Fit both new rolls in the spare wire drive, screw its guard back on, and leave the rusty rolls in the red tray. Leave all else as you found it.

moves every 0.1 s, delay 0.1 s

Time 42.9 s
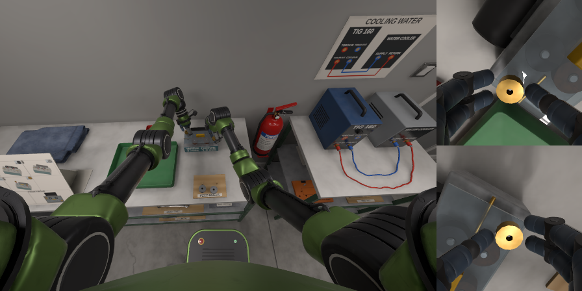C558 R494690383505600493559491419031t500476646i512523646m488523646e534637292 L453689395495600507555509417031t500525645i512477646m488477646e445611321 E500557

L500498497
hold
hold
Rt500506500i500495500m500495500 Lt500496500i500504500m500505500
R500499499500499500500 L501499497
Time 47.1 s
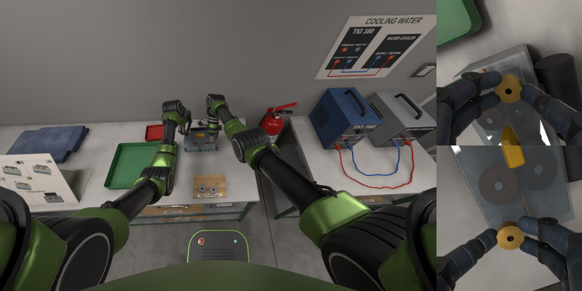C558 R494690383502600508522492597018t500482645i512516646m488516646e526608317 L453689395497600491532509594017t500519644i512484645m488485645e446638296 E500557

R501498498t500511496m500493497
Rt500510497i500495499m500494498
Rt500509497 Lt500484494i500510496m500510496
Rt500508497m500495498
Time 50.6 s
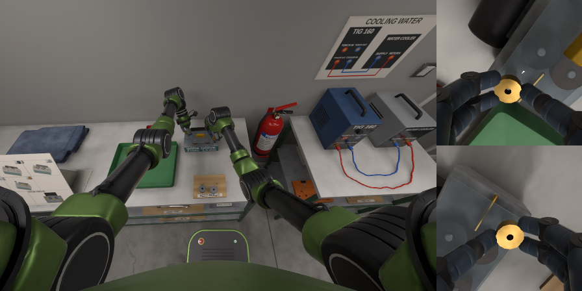C558 R494690383508600494578490438018t500481645i512517645m488516645e535636295 L453689395495600507554508416017t500518645i512483646m488484646e446611321 E500557

R501498498500427501500t500519492i500488496m500489496 Lt500490497i500507498m500507498
R501498498499426501500t500519492i500487495m500488496 Lt500491497i500506498
R501498498499426502500 Lm500506498
R501498498499426502500 Lt500492497i500505498m500505498
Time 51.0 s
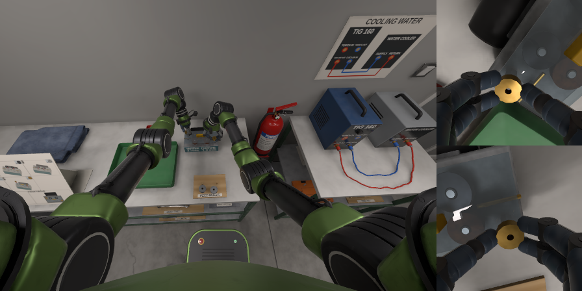C558 R494690383511599501599489514017t500482644i512516645m488515645e534628303 L453689395495600507554509416018t500519645i512484646m488484646e446611321 E500557

R501498498499426502500i500488496m500489496
R501498498499428501500 Lt500493498i500504499
R501497498499436501500 Li500505499
R501497498498447500500t500517493 Lt500492497m500506498
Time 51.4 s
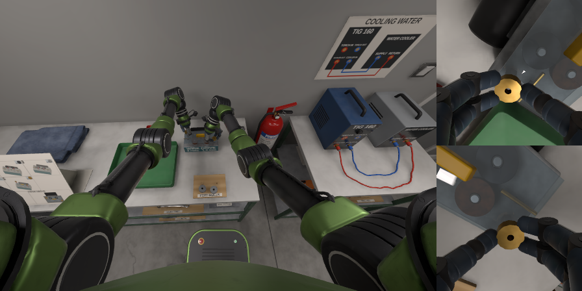C558 R494690383506600508558490581017t500482644i512516645m488515645e529616313 L453689395495600507554509416018t500519645i512483646m488484646e445611321 E500557

R501497498499465500500
hold
hold
Lt500493498m500505498
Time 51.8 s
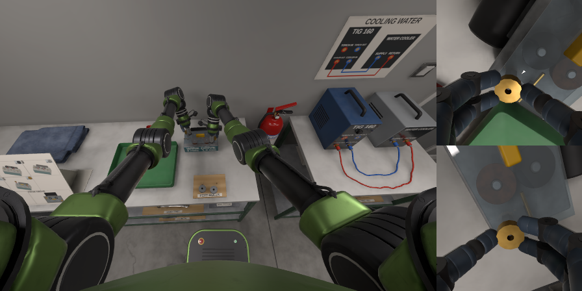C558 R495690383503600508524491597017t500482644i512516645m488515645e527609317 L453689395495600507554509416018t500519645i512483646m488484646e445611321 E500557

hold
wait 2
L501498498500498500500
L501498498500487500500
L501498498501472500500
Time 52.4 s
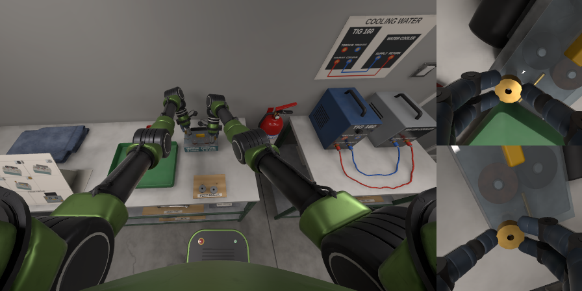C558 R495690383503600508523491597017t500482644i512516645m488515645e526609317 L453689395495600507555509417018t500519645i512484646m488484646e445611321 E500557

Rt500516494i500489496m500490497 L501498498501454500500m500505499
L501498499501441500500i500504498
L501498499500432499500
R500498498 L501499499500428499500t500493498m500504499
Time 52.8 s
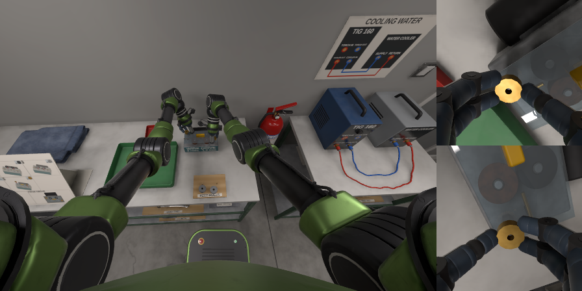C558 R494690383503600508523491597017t500482644i512516645m488515646e526609317 L453689395491600504588510454018t500519645i512484646m488484646e443622313 E500557

Rt500515494 L500498499500427499500t500494498i500503499
L500498499501427499500
Rt500515495i500490496m500491497 L500498499501427499500
L500499499501427500500t500493498
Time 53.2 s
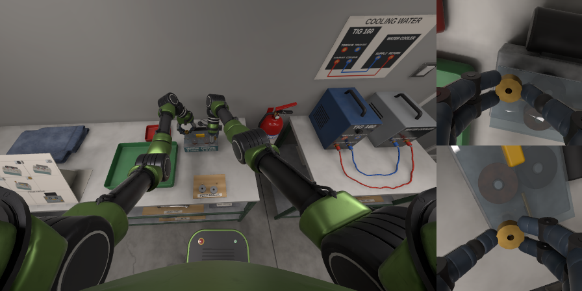C558 R494690383503600508523491597017t500482644i512516645m488515646e526609317 L453689395491600496594510533019t500520645i512484646m488484647e443632303 E500557

L500499499501427500500
Rt500514495 L500499499501431500500
Ri500491497m500492497 L500499499502450500500
Rt500513495 L500498499502472500500
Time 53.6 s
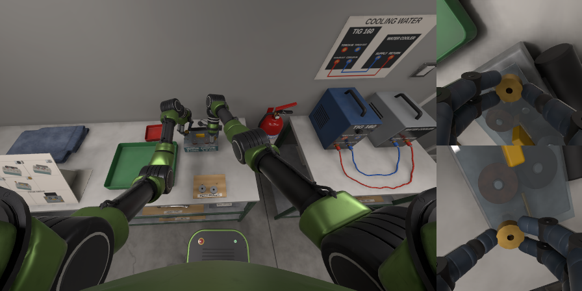C558 R494690383503600508523491597017t500482644i512516645m488515646e526609317 L453689395497600491542509590019t500520645i512484646m488484646e446637297 E500557

L500499499501489501500
Lt500494498m500503499
Rt500512496 Li500502499
hold
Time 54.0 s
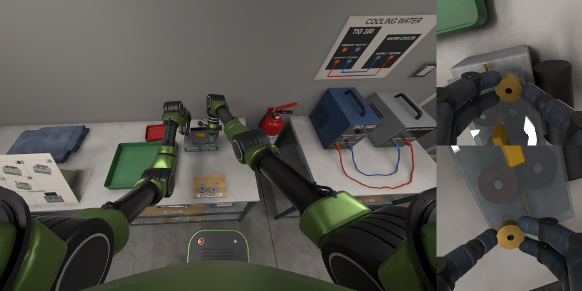C558 R495690383503600508523491597017t500482644i512517645m488515646e526609317 L453689395498600492527508596019t500520645i512484646m488484647e446638296 E500557

Rt500506498i500496499m500496499 Lt500497499i500501499m500501499
Rt500501500i500499500m500500501 Lt500501500i500501500m500501500
R500498498500502501500t500499500i500501500m500501500 L500498498500502500500t500502500i500499500m500499500
R500498498500504500500t500498500i500503500m500503500 L500498498500504500500t500503500i500497500m500497500
R500497498500516500500t500497500i500503500 L500498498500516500500t500503500i500496500m500496500
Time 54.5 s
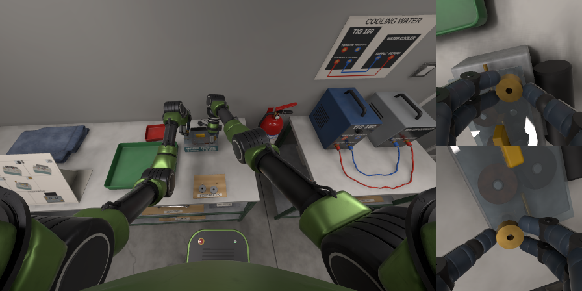C558 R494690383503600508524492597022t500479645i512518646m488517646e526609317 L453689395498600492528509595023t500522645i512482646m488483647e446638296 E500557

R500497498500535500500m500502500 L501498498500535500500t500503500i500496500m500496500
R501497498500552500500 L501497498500552500500t500501500i500497500m500495500
R501498498500561500500i500501500m500502500 L502498499500561500500i500498500
R500498498500565500500i500502500m500503500 L501498499500565500500i500498500
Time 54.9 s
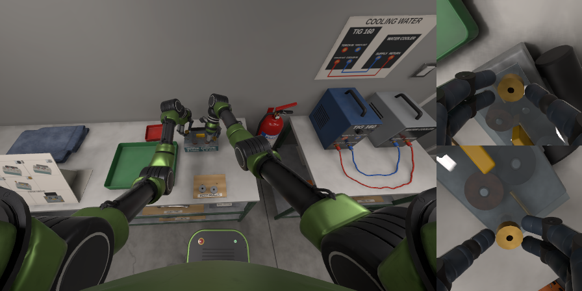C558 R494689383507600506566491575026t500477645i512520646m488520646e531618312 L453689395493600493569510572029t500524645i512478646m488477647e445636299 E500557

R500499498501566501500t500499500m500503500 L501498499501566499500
R500499498501566501500i500502500m500503500 L501498499501566499500
R500499498501566501500t500499500 L501498498500566499500
R500499498500566501500 L501499498500566499500
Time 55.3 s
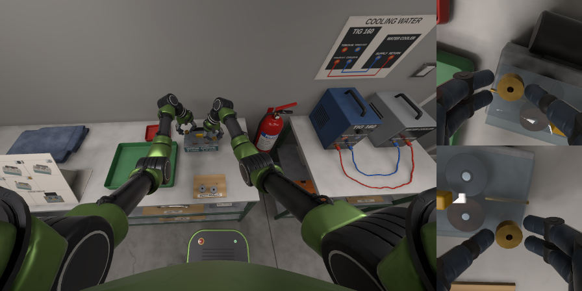C558 R494689383510600500599490510030t500476645i512523646m488523646e534630302 L453689395490600500599510506031t500524645i512477646m488476647e443629307 E500557

R500500499501566501500 L501499498499566499500
R500500499501566500500 L501500498499566499500
R500500499501566500500 L501499498499567500500
R500500500501555500500 L501499497499555499500
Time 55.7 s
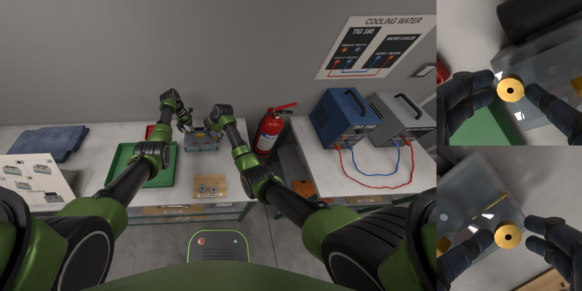C558 R495689383508599494579490440030t500476645i512523646m488523646e535636295 L452689395493600506577509437031t500524645i512477646m488476647e444617317 E500557

R500500500501535501500 L502498496499535499500
hold
R500499499501506500500 L501498497500506500500
hold
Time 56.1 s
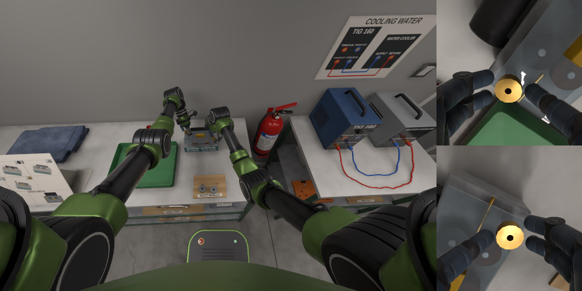C558 R494689383505600492558491419030t500476645i512523646m488523646e534637293 L453689395496600507554508416031t500524645i512477646m488476647e445611321 E500557

hold
hold
Rt500503500i500497500m500497500 Lt500496500i500503500m500504500
R501499498500499500500t500504500m500496500 L501499497501499501500i500504500m500505500
Rt500504500i500497500m500496500 Lt500495500m500505500
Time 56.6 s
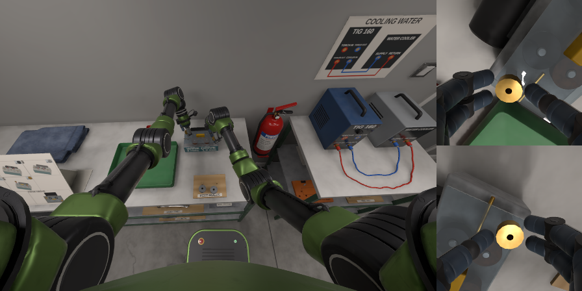C558 R494690383505600493557491418028t500477645i512522646m488522646e534637293 L453689395496600507554508416027t500522645i512478646m488478647e445611321 E500557

R501499498500496500500t500503500i500497500m500496500 Lt500500501i500501500m500501500
R501500498500477500500t500507498i500496499m500495499 Lt500494498i500503499m500504499
R501500498500455500500t500518493i500488496m500488496 Lt500486494i500510497m500510496
R501500498500438501500t500526487i500482493m500482492 Lt500480491i500514495m500514494
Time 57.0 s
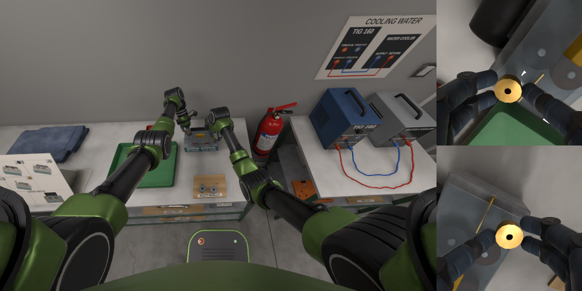C558 R494690383507600493567491426021t500480645i512518645m488517646e535636294 L453689395495600508554509416020t500519645i512481646m488482646e446613320 E500557

R500499497500430501500t500520491i500489496m500489495 Lt500485493i500510496m500510496
R501498497500427501500t500517493i500491497m500491497 Lt500483493i500512496m500512496
R501498497500426501500t500517493 Lt500482493m500513496
R501498497499426501500t500518492i500489496m500490496 Lt500481492i500513495m500514495
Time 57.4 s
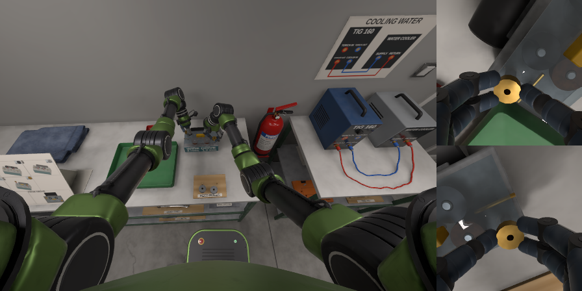C558 R494690383510599500599490493017t500481644i512516645m488515645e535631301 L453689394495600508554509416017t500518644i512483645m488484645e446613320 E500557

R502498498499426501500
R502498498498426501500 Lt500482493i500513496m500513495
R502498498498428501500
R502498498498436501500
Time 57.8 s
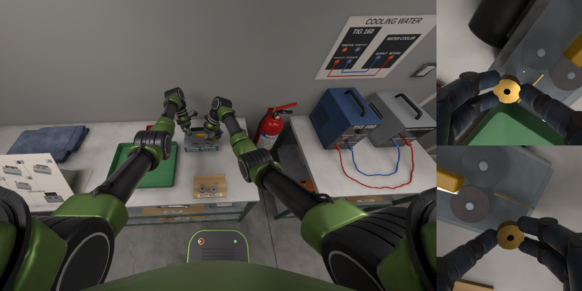C558 R494690383507599507572490569017t500482644i512516645m488515645e531619311 L453689395495600508554509416017t500517644i512483645m488484646e446613320 E500557

R502497497499448501500 L500498499t500484494i500512496m500512496
R501497497499466501500t500519491i500488495m500488495 Lt500485494i500511496m500511496
Rt500520491 Lt500486495i500510497m500510497
Ri500487495 Lt500487495i500509497
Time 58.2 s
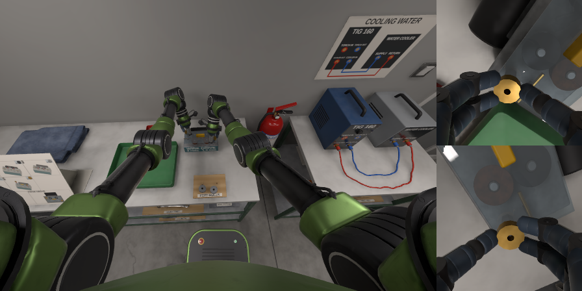C558 R494690383502600508526492596017t500482644i512516645m488515645e527610316 L453689395495600508554509416017t500518644i512483646m488484646e446612320 E500557

Rt500520491i500486494m500486494 Li500508497m500509497
R501498498500499500500t500521491i500485494 Lt500488495m500508497
Lt500489496i500507497
hold
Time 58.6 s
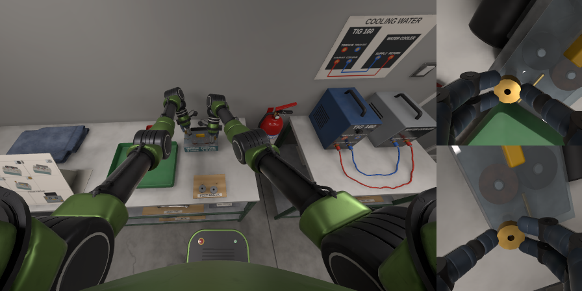C558 R494690383502600508522492597017t500482644i512516645m488515645e526609317 L453689395495600508554509416018t500518645i512483646m488484646e445612320 E500557

L500498498500498500500t500488496
L500498498500487500500t500487495i500508497
L500498499500473500500
L501498499501454500500
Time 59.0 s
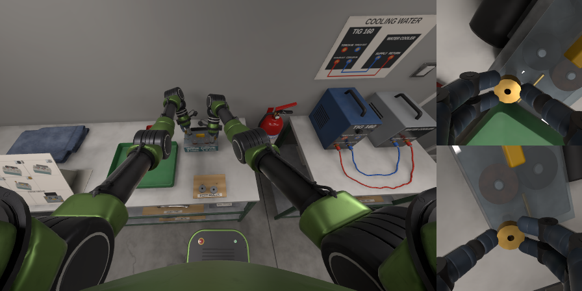C558 R494690383502600508522492597017t500482644i512516645m488515645e526609317 L453689395494600507560509421018t500518645i512483645m488484646e445614319 E500557

L501498499501441500500
L500498499501432499500
L500498499501428499500i500508497m500509497
L500498499501426499500
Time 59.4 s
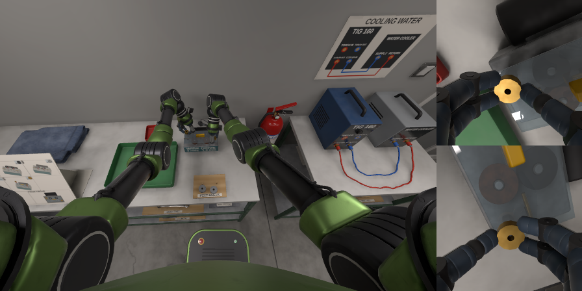C558 R494690383502600508522492597017t500482644i512516645m488515645e526609317 L453689395490599503596510472018t500518645i512483645m488484646e443625310 E500557

L500498499501426499500t500486495
L499498499501426499500
L499498499501426499500
L499498499501426499500
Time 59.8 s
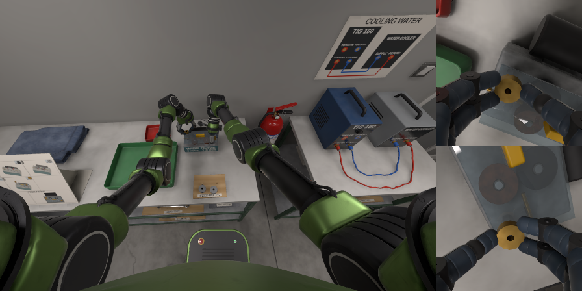C558 R494690383502600508522492597017t500482644i512516645m488515645e526609317 L453689395491599495585510552018t500519645i512483645m488484646e444634301 E500557

L499498499502430499500
L500498499502449500500t500487495i500507498m500507497
hold
hold
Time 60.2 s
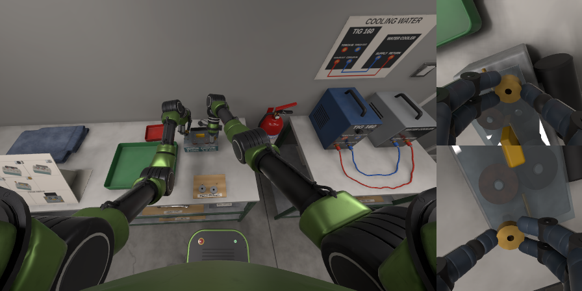C558 R494690383502600508522492597017t500482644i512516645m488515645e526609317 L453689395498600492531509595018t500519645i512484645m488484646e446638296 E500557

Lt500488496i500506498
Lm500507498
hold
Rt500511496i500492497m500493497 Lt500494498i500503499m500503499
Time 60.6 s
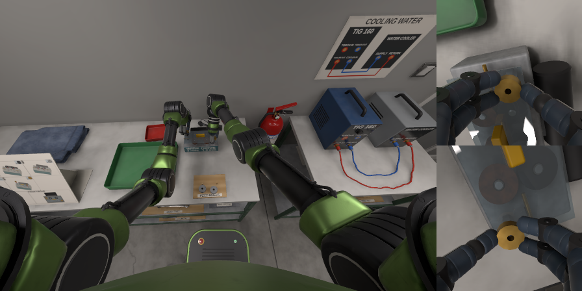C558 R494690383502600508522492597017t500482644i512516645m488515645e527609317 L453689395498600492526508596018t500519645i512483646m488484646e447638296 E500557

R500498498501501500500t500499500i500499500m500499500 Lt500500499i500501500m500500499
R500497498501502500500t500499500i500501500m500501500 L500498498500502500500t500502500i500499500m500499500
R500497497500504500500t500498500i500503500m500502500 L500498498500504500500t500502500i500497500m500497500
R500497497500516500500m500502500 L500498498500516500500t500503500i500496500m500497500
R500497498500535500500 L501497498500535500500t500502500i500497500m500497500
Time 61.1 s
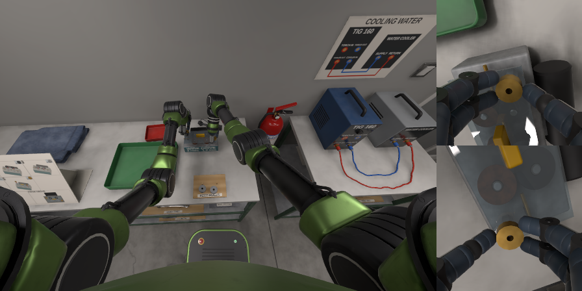C558 R494689383502600508528492596023t500478644i512518645m488518645e527610316 L453689395497600492532508595024t500522645i512481646m488481646e446638296 E500557

R501498498500552500500 L501498498500552500500
R501498498500561500500 L502498498500561500500
R501498498500565500500 L502499498500565500500m500499500
R500498498500566501500 L502498499500566500500m500499500
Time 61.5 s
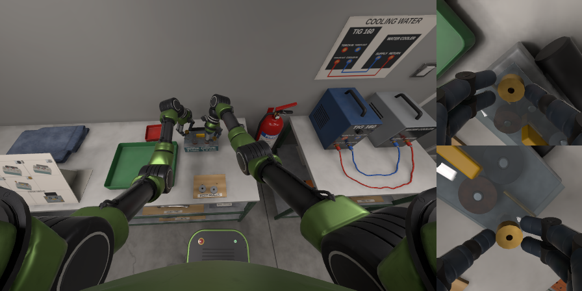C558 R494689383508600506578490562024t500478644i512519645m488518645e532622309 L453689395492600495581510559027t500524645i512479646m488479646e444634300 E500557

R500499498500566501500 L501498499500567499500
R500499498500566501500 L501498499500566499500i500499500m500499500
R501500499500566501500 L501498498500566499500m500498500
R501500499501566501500 L501499498500566499500t500501500i500498500
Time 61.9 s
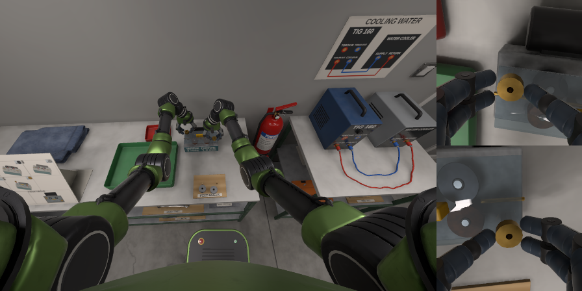C558 R495689383509600498599490492024t500478644i512519645m488518645e535632300 L453689395490600502599510488028t500524645i512478646m488478646e443626309 E500557

R501500499501566500500 L501500498499566500500i500498501
R500500499501566500500t500501499 L501500498499566500500
R500500499501555500500t500502499 L501499497499555500500
R500500499501535501500 L502498496499536499500m500500501
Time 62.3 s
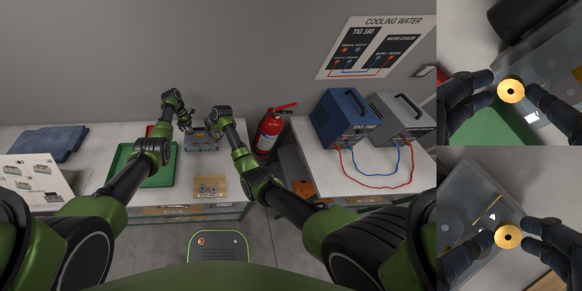C558 R495689383507600493569490428024t500478644i512519645m488518645e535637293 L453689395494600508566510425031t500524645i512476647m488477646e445615319 E500557

hold
Rt500502500
hold
hold
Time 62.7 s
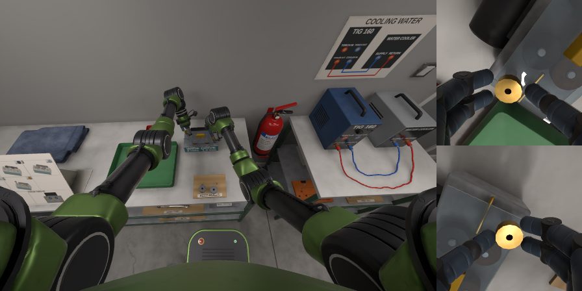C558 R494689383505600493558491419023t500479644i512519645m488518645e534637292 L453689395496600508554509416031t500524645i512476647m488477647e445612320 E500557

Rt500497502i500500502m500499502 Lt500497501i500505500m500505500
R501500499500501499500i500499502 L500499498500500501500t500496501m500506500
Rt500498501i500503501m500502501 Lt500495500i500505500
R500499500500497500500t500510497i500495498m500494498 Lt500496499i500504499m500504499
R500499499500477500500t500521492i500486495m500486494 Lt500491497i500508498m500507498
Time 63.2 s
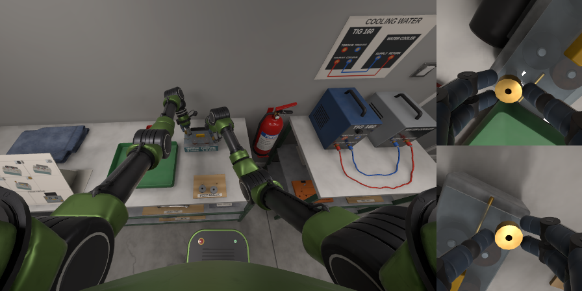C558 R494690383505600493557491418026t500476645i512520646m488519647e534637293 L453689395495600507554509416022t500521646i512481647m488482647e446612321 E500557

R500499498500455500500t500501500i500499500m500499500 Lt500492497i500506498m500506498
R500499497500438500500t500509497i500495499m500493498
R500498497500430501500t500519492i500488496m500486495
R500499498500427501500t500524489i500484494m500484493
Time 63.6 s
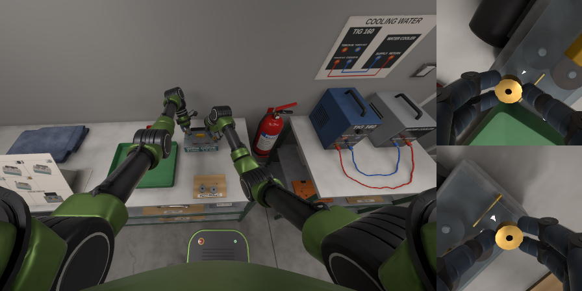C558 R494690383509599496588490454019t500480644i512516645m488515646e535634297 L453689395495600507554509416019t500520645i512483646m488484646e446612321 E500557

R500498498499426501500t500523490m500485494
R501498497499426501500t500520492i500487495
R501498497499426502500t500519492m500486494
R501498497499426502500t500518493m500486495
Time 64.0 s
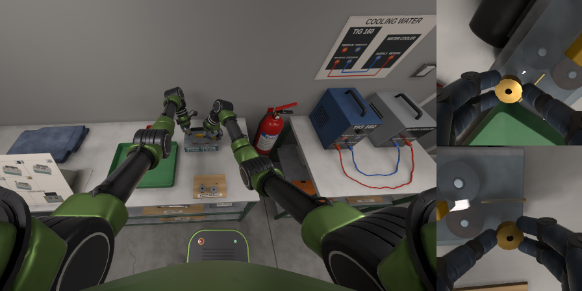C558 R494690383510599504594489533017t500481644i512515645m488514645e533626306 L453689395495600507554509416019t500520645i512483646m488484646e446612321 E500557

R501498497498428501500i500488496m500487495
R501498497498436500500 Lt500492497m500505498
R501498497498447500500t500517493i500489496
R501498497499465500500t500517494 Li500505498m500506498
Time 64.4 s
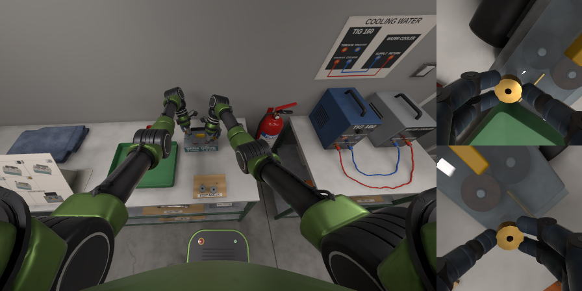C558 R494690383505600509544490589017t500481644i512515645m488514646e528613315 L453689395495600507554509416019t500519645i512483646m488484646e446612321 E500557

Rm500488496 Lt500491497i500506498
Li500507498m500507498
R501498497 Lt500490497
Rt500515494i500490496
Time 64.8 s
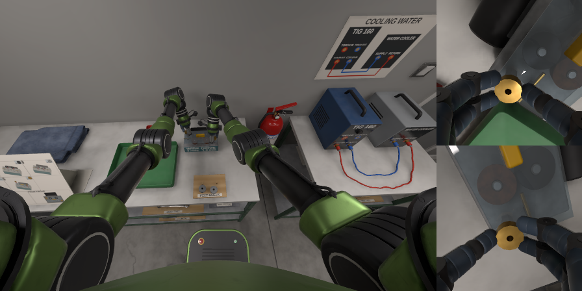C558 R494690383503600509523491597017t500481644i512515645m488515646e526609317 L453689395495600507554509416018t500519645i512484646m488484646e446612321 E500557

Rt500514495i500491497m500489496 Lt500491497i500506498
Rt500513495 Lm500506498
Ri500491497m500490496 L501498498500497500500t500492497i500505498
L501498498500486500500m500505498
Rt500513496i500492497 L501498499501472500500t500492498
